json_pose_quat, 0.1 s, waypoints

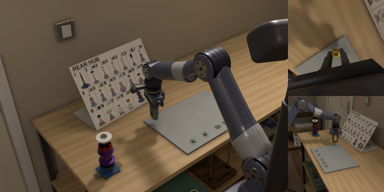R 616 9 58, 0 0 -100, 96 -29 0, 27. Base. Camera -347 741 938, 69 -49 -54, -60 -80 -4
{"arm": {"position": [0.616, 0.009, 0.058], "rotation": [0.001, -0.802, -0.598, -0.001], "gripper": 0.027}, "base": [0.000, 0.000, 0.000]}

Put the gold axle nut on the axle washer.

{"arm": {"position": [0.592, 0.079, 0.122], "rotation": [0.000, -0.658, -0.753, 0.000], "gripper": 0.000}}
